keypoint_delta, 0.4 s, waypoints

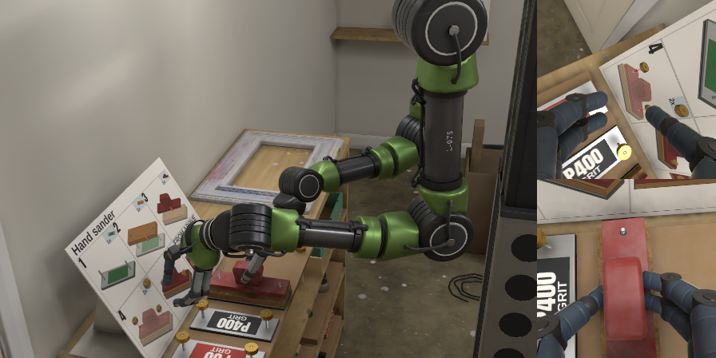R -70 844 1215, -45 88 13, 25 -1 97, 26, tips 0 -22 145, 12 20 145, -12 20 145. L -203 756 1037, -50 86 2, -59 -36 72, 36, tips 0 27 146, 12 -26 146, -12 -26 147. Base. Camera 1781, -1 45 89, 100 3 0

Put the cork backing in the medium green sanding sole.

R501511499504500515496500486t500526489i500481493m500481493 L500500500497498503503502497t500500500i500501500m500500500 B500500500
